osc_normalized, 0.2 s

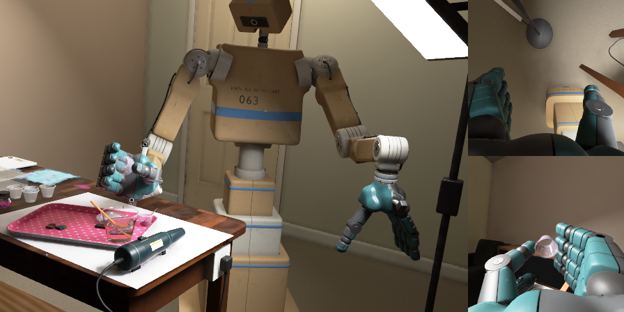R 651 -436 186, 89 -18 42, -22 -97 5, 38, tips 0 -33 180, 43 30 184, 14 30 184, -14 30 184, -43 30 184. L 655 242 3, 0 0 -100, 0 -100 0, 156, tips 0 97 180, 43 -93 183, 14 -93 183, -14 -93 183, -43 -93 183. Camera 1759 -339 455, -97 15 -20, 13 99 8

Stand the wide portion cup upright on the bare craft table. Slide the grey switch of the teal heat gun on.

[0.004, 0.003, 0.008, 0.000, 0.000, 0.000, 0.56, 0.000, 0.000, 0.000, 0.000, 0.000, 0.000, 0.000, 0.000, 0.000, 0.000, 0.000, 0.000, 0.000, 0.000, 0.000, 0.000, 0.000, 0.000, 0.000, 0.000, 0.000, -1.00, 0.000, 0.000, 0.000, 0.000, 0.000, 0.000, 0.000, 0.000, 0.000, 0.000, 0.000, 0.000, 0.000, 0.000, 0.000]
